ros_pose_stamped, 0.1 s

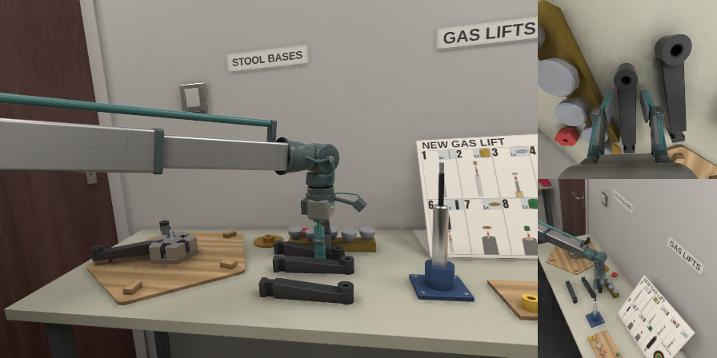R 180 -921 24, 0 0 -100, -72 70 0, 41. Base. Camera -498 -563 343, 93 -32 -17, -33 -94 -7
pose: {position: {x: 0.1799, y: -0.9214, z: 0.0236}, orientation: {x: -0.389, y: 0.921, z: 0.001, w: 0.001}}
gripper: {position: 0.0415}
base: {forward: 0.0000, left: 0.0000, turn_left: 0.000}

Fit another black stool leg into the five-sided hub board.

pose: {position: {x: 0.1801, y: -0.9214, z: 0.0211}, orientation: {x: -0.389, y: 0.921, z: 0.000, w: 0.001}}
base: {forward: -0.0001, left: -0.0002, turn_left: 0.000}
